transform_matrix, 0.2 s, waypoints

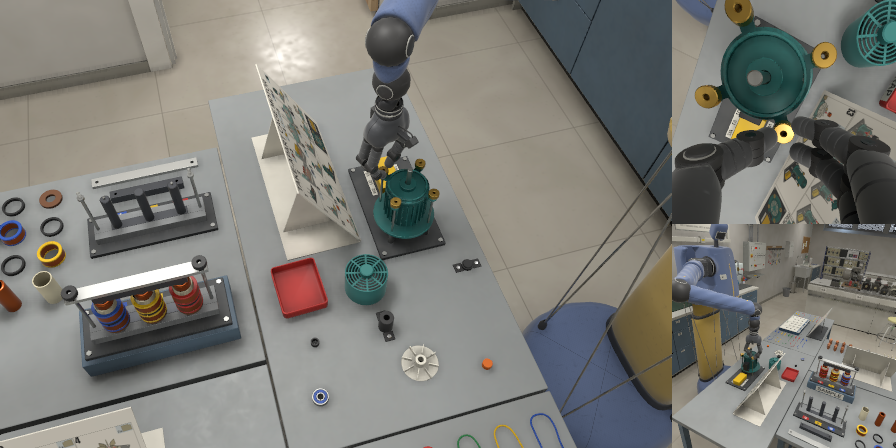R 677 -392 203, 0 0 -100, 92 39 0, 13, tips 0 -18 177, 15 17 178, -15 17 178. Base. Camera 1033 484 1357, -15 -54 -83, -96 27 0
matrix: -0.390 0.921 -0.002 0.677 0.921 0.390 0.001 -0.392 0.002 -0.002 -1.000 0.203; gripper: 0.013; thumb: 0.000 -0.018 0.177; index: 0.015 0.017 0.178; middle: -0.015 0.017 0.178
base: 0.000 0.000 0.000

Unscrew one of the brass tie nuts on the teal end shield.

matrix: 0.034 0.999 -0.003 0.677 0.999 -0.034 0.003 -0.392 0.003 -0.003 -1.000 0.202; gripper: 0.014; index: 0.015 0.018 0.178
